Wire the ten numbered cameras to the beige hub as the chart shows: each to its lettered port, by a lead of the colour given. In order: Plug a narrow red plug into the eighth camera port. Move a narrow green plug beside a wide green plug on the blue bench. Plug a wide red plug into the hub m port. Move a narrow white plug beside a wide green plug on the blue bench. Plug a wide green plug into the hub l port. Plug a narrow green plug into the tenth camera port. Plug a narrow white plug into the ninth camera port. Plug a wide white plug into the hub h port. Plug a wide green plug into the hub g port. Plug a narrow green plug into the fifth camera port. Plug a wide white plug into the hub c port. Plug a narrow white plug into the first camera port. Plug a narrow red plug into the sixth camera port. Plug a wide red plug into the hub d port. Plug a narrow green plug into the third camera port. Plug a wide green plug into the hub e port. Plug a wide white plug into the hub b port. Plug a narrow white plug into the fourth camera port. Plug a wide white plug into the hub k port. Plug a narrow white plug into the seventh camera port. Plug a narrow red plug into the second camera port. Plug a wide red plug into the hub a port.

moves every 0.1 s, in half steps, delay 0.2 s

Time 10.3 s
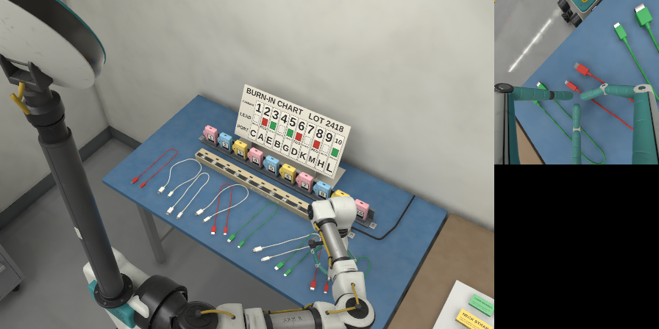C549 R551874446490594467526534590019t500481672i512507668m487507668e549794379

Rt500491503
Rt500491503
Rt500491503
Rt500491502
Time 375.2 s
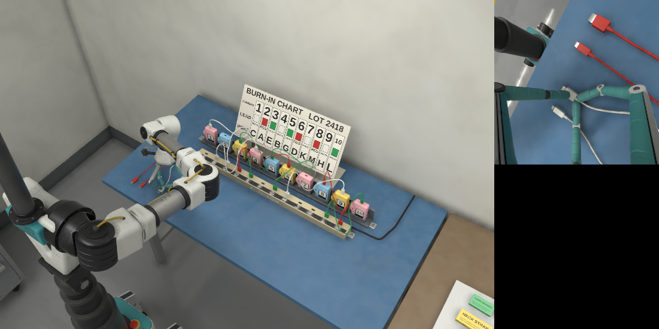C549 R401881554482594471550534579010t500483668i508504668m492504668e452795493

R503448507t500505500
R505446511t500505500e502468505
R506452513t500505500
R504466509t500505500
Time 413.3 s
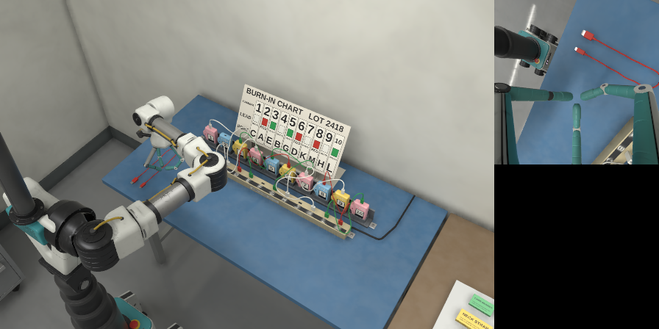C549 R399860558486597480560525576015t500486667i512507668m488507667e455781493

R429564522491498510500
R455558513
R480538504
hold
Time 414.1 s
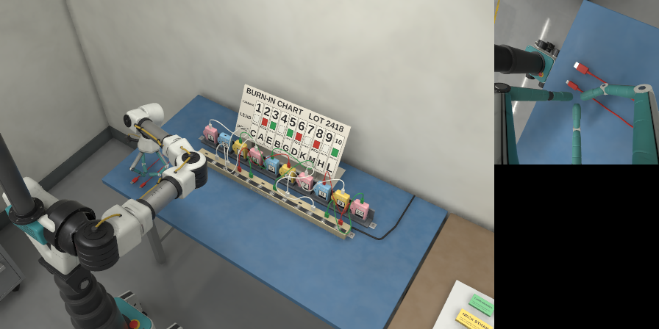C549 R384873562479594473557534575015t500486667i512507668m488507667e443790501

hold
Rt500494503
Rt500494503
Rt500494503
Rt500494502
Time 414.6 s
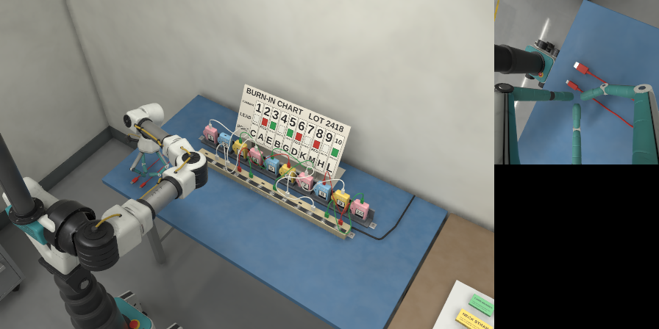C549 R384873562479594473557534575018t500482671i512507668m488507667e443790501

Rt500494502
Rt500494502
Rt500494502
Rt500494502
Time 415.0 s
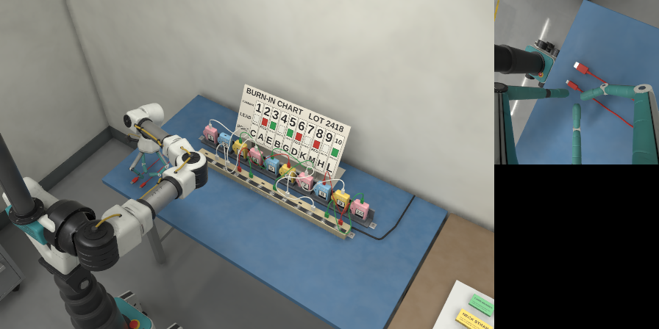C549 R384873562479594473557534575022t500476673i512507668m488507667e443790501

Rt500494502
Rt500494502
Rt500494502
R495504498t500495502
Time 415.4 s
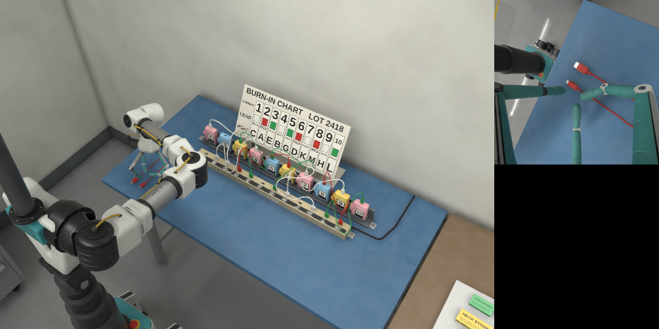C549 R384873562479594473557534575028t500467676i512507668m488507667e443790501

R483530492t500496502
R474556485500498500500t500497502
R476558484t500497502
R485540491t500497502
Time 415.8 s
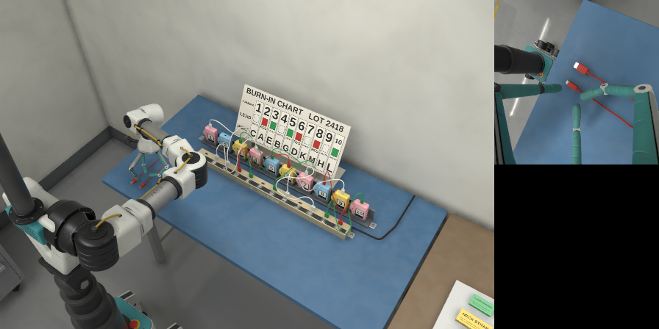C549 R382878561479594473557534575032t500461679i512507668m488507667e442793501

Rt500497502
Rt500497501
R497502499t500497501
Rt500497501
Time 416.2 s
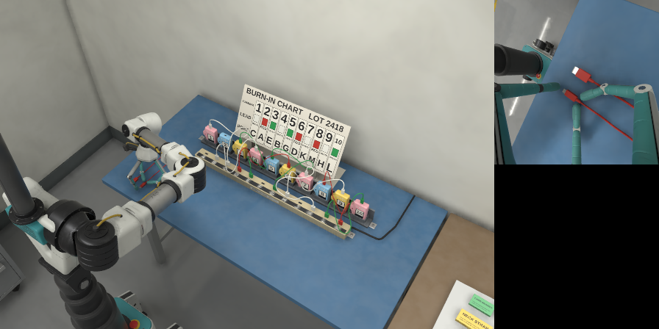C549 R381883560479594473557534575035t500456682i512507667m488507667e441796501

hold
Rt500512492i498499501m502499501
Rt500515486i496498501m504498501
Rt500512487
R500500500t500506493i496498500m504498500
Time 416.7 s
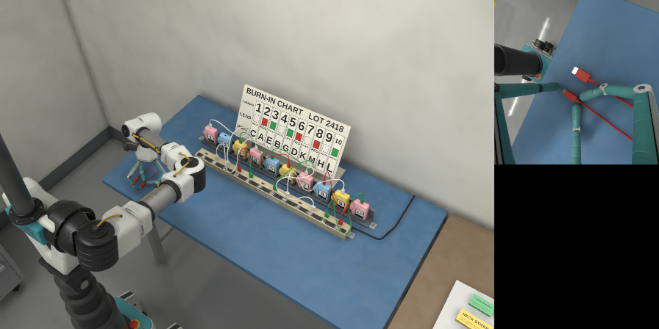C549 R381883560479594473557534575022t500468671i509505667m490505667e441796501

Rt500505498i496498500m504498500
R501502502t500505500i496498500m504498500
Rt500505500i500501500m500501500
Rt500505500
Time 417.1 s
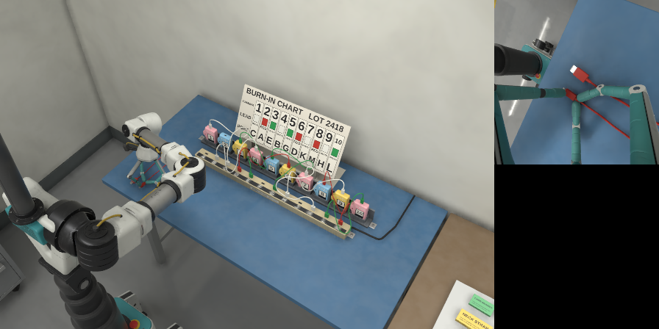C549 R381883561479594473557534575015t500474667i507503668m493503667e441796501

R500500500t500505500
R501496502t500505501
R501490502t500505500
R499480503t500505500e500484504
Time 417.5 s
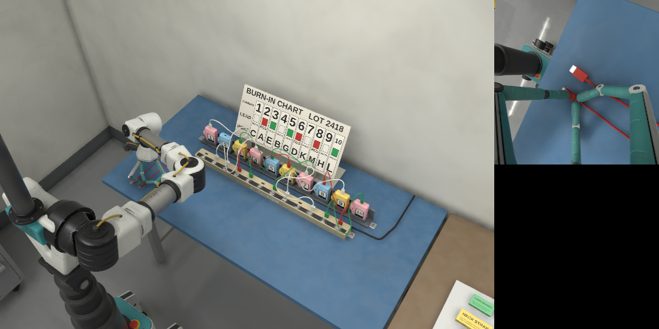C549 R381883561479594473557534575011t500481668i508503667m492503667e441796501

R499468503t500505499
R502456504t500505500
R502448505t500505500
R506446508t500505500
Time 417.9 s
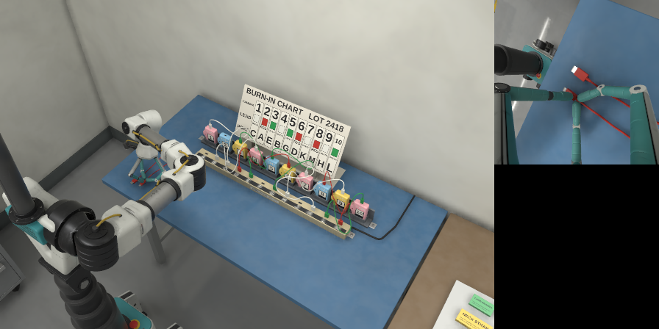C549 R382878561479594473557534575007t500487667i508504667m492504667e441793502

R507450512t500505500
R504466509t500505500
Rt500505500
Rt500501499i498499499m502499499
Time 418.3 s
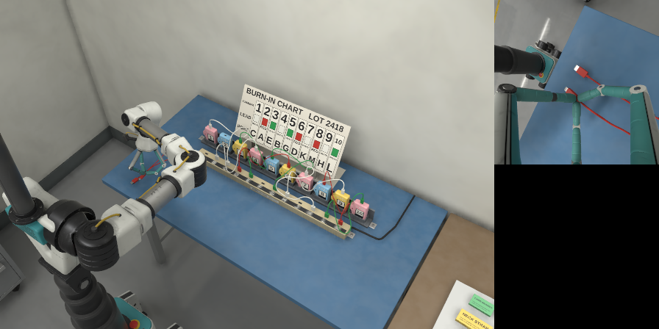C549 R383870563479594473557534575003t500495667i508504667m492504667e442789502

Rt500502497i494497497m506497497
Rt500505495i491495494m509495494
Ri490495494m509495494
Rt500506497i490495494m510495494
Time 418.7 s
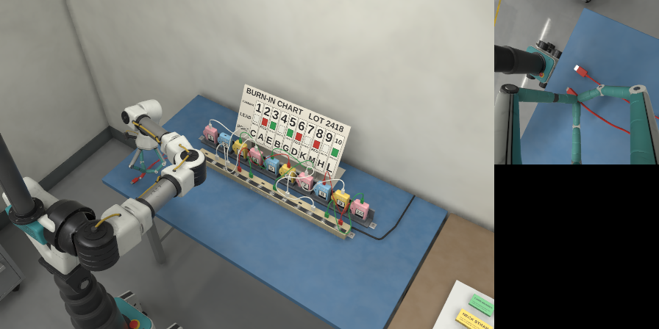C549 R383870563479594473557534575000t500496665i507504667m493504667e442789502

R501492502501500497500t500505498
R517466510513498490500
R537436521524498481500
R558422527533498475500
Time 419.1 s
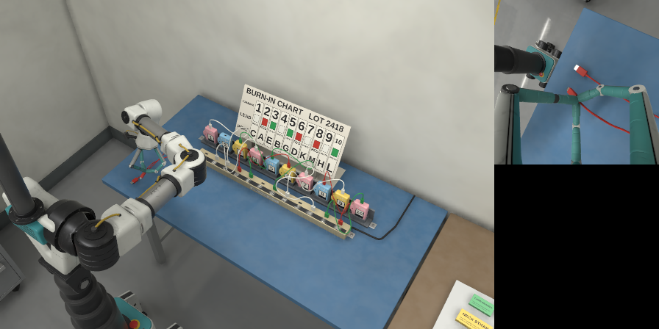C549 R385867565482596477557529577000t500498664i507503667m493503667e442787502

R573426531534500474500e546436471
R584438533534500474500
R591446534534500474500
R594452535536498473500
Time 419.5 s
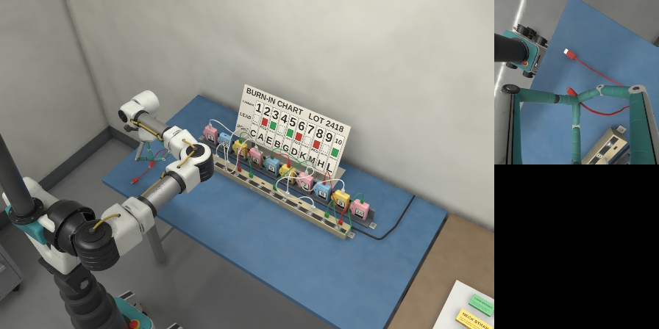C549 R400854572498600498560503580000t500498664i507503667m493503667e451776497

R597458536536498473500
R599462537535498471500
R599468537535500471500e537482460
R600472539535500471500
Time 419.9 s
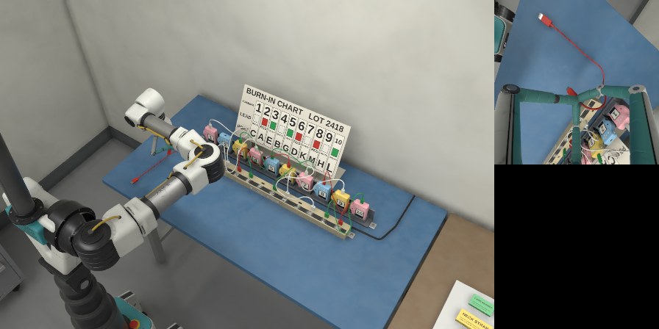C549 R417848579512598517558479579000t500498664i507503667m493503667e458771490

R601476541536498473500
R602480543536498473500
R602486543536498473500
R601492545536498473500e526522465
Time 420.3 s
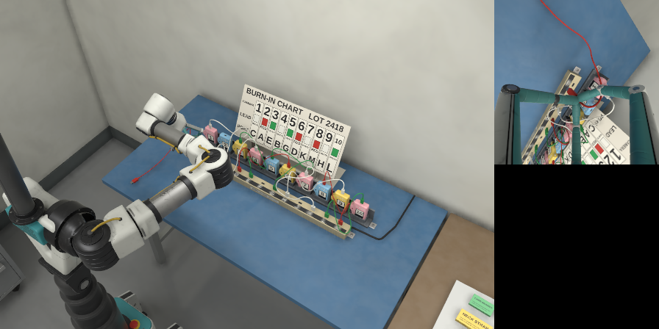C549 R439842589530587540550450570000t500498664i507503667m493503667e465770483

R599500546534498474500e521528469
R597512551531500476500e513536479
R588526551524500481500e506544489
R565538544517500488500e499544498
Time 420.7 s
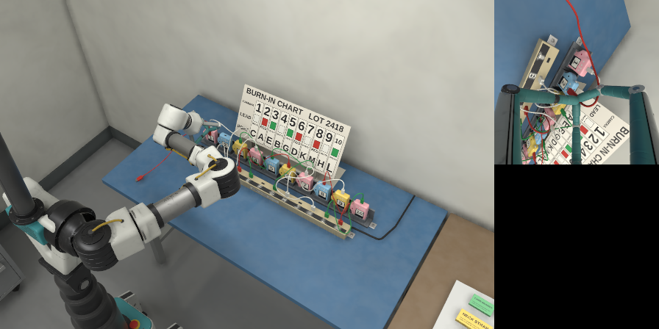C549 R456842598540573555542432560000t500498664i507503667m493503667e468775478

R540540532e493536505
R516526517
R505510507
hold
